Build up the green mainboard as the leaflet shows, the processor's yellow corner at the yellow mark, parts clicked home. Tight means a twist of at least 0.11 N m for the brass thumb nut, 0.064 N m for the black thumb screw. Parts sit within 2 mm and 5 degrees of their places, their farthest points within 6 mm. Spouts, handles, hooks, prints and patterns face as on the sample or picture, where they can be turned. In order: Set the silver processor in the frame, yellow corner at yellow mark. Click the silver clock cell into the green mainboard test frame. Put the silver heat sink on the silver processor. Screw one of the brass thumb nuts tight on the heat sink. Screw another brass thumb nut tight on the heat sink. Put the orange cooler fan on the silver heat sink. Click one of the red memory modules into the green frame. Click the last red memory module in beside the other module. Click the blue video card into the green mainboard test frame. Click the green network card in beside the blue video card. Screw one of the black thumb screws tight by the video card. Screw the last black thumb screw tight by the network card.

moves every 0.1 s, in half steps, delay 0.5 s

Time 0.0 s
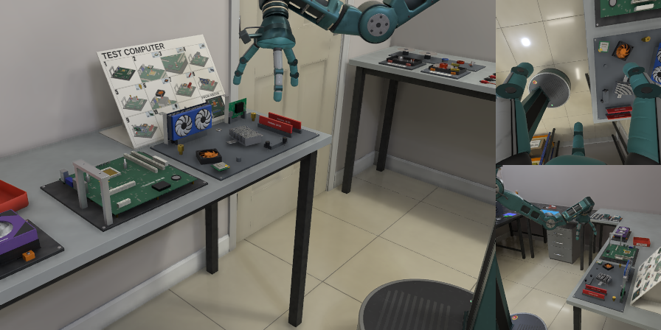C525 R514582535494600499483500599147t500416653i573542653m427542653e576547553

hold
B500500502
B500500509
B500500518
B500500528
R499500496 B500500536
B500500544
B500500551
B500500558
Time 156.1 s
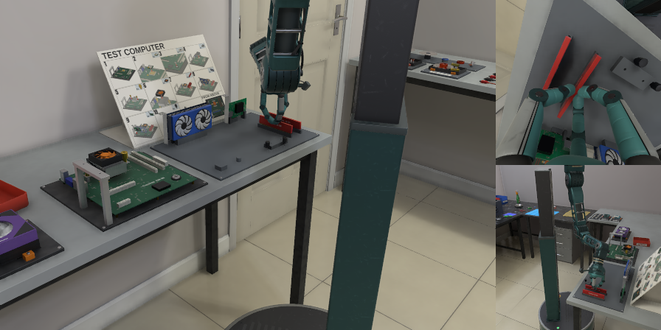C525 R524635617500600500433500426002t500486652i506504650m494504652e520576539

R500482500
R500486500
R500492500
R500496500
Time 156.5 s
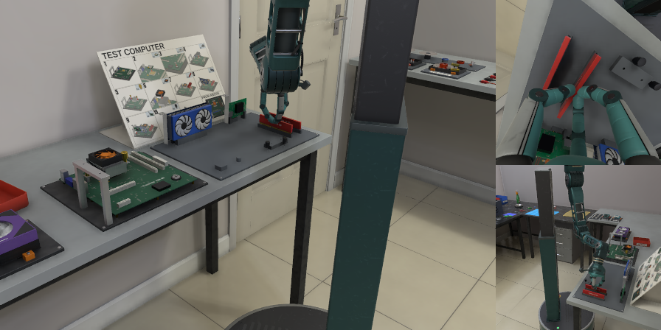C525 R524634617500600500432500426002t500486652i506504650m494503652e520576539

hold
hold
hold
R500502500e500494500
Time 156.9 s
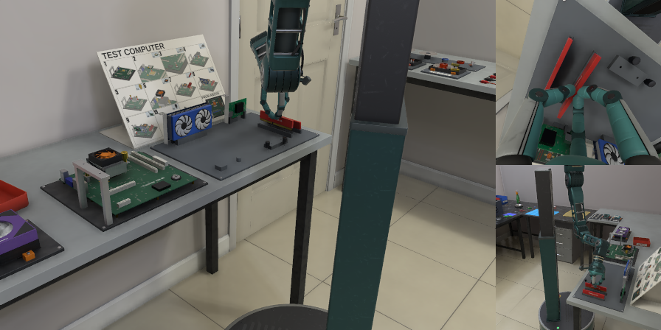C525 R524630618500600500432500426002t500486652i506504650m494503652e520576539

Re500484500
Re500476500
Re500472500
R500498500e500472500
Re500478500
hold
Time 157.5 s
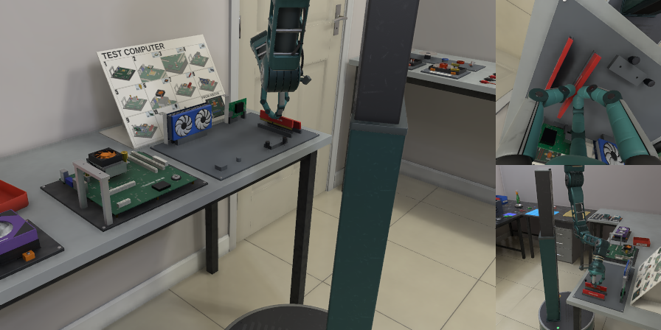C525 R524630617500600500432500426002t500486652i506504650m494503652e520576539

hold
hold
hold
R485492489502500499500
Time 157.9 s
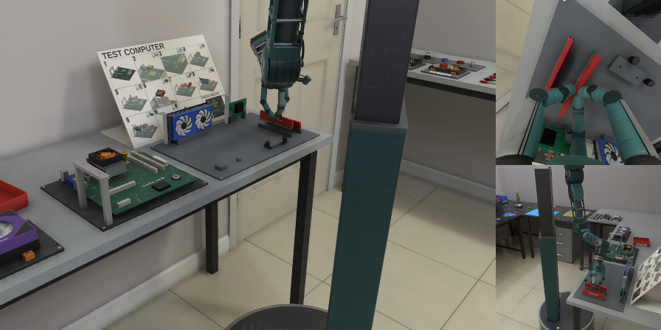C525 R524630618500600500433500426002t500486652i506504650m494503652e520570539

R467486476505500496500
R444490458505500496500
R427496444503500495500
R418500436500500494500
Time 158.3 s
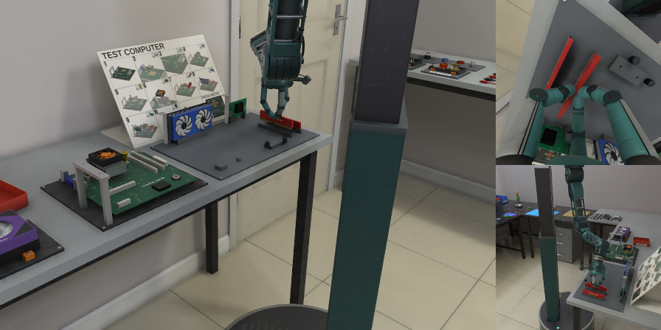C525 R524630618500600500432500426002t500486652i506504650m494503652e520569539

R415502433497500497500
R417504432496500501500
R418504433494500502500
R417504432
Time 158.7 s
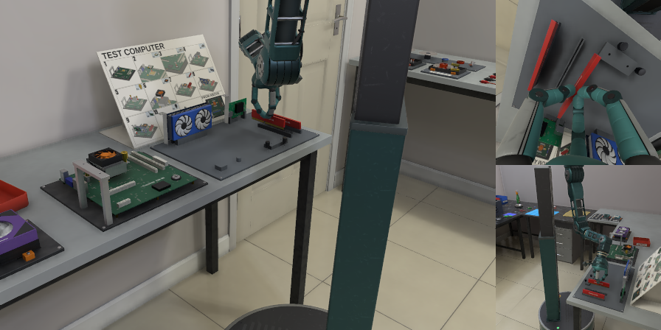C525 R515628611503600503433504426002t500486652i506504650m494503652e519570534

R418502430497500505500
R417502429
R417502432498500507500
R417500432498500507500
